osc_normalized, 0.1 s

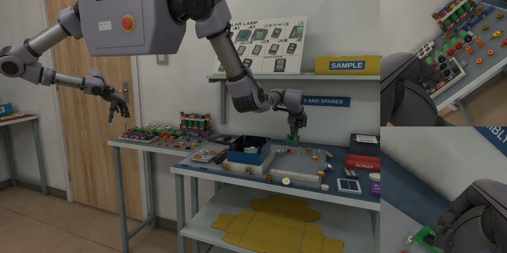R 615 -393 89, 9 0 -100, 100 2 9, 0, tips 14 42 123, 21 53 125, 5 53 126, -12 42 57, -27 39 53. L 275 360 178, 0 0 -100, -100 0 0, 96, tips 15 12 123, 26 -105 124, 5 -106 125, -16 -106 122, -40 -102 103. Base. Camera -742 -610 451, 85 48 -23, 49 -87 -3

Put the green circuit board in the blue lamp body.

[-0.113, 0.054, 0.054, 0.000, 0.000, 0.000, 1.00, 0.000, 0.000, 0.000, 0.000, 0.000, 0.000, 0.000, 0.000, 0.000, -0.001, 0.006, -0.003, -0.001, 0.005, -0.010, 0.000, 0.000, 0.000, 0.000, 0.000, 0.000, -1.00, 0.000, 0.000, 0.000, 0.000, 0.000, 0.000, 0.000, 0.000, 0.000, 0.000, 0.000, 0.000, 0.000, 0.000, 0.000, 0.000, 0.000, 0.000]
